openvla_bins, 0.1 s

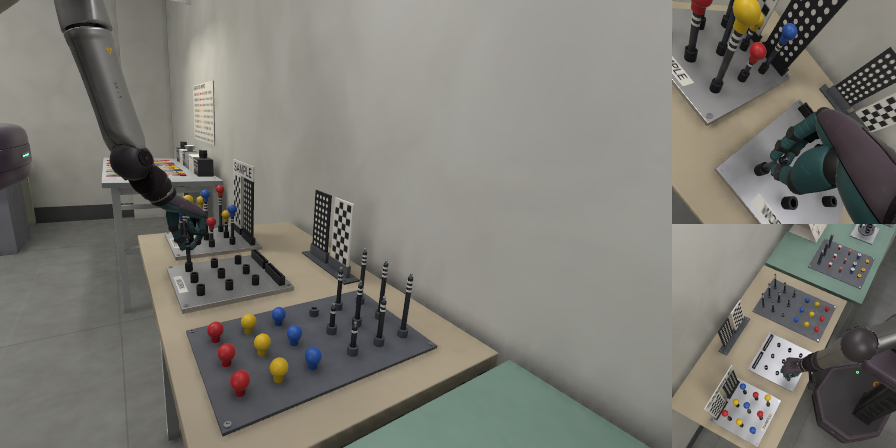R -368 49 836, -7 96 27, 61 -17 78, 2, tips 15 38 125, 24 54 126, 6 56 125, -10 41 63, -21 40 57. Base. Camera 1208, 8 -96 -27

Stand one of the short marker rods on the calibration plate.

128 132 129 128 128 128 0 128 128 128 128 128 128 128 128 128 128 128 128 128 128 128 128 128 128
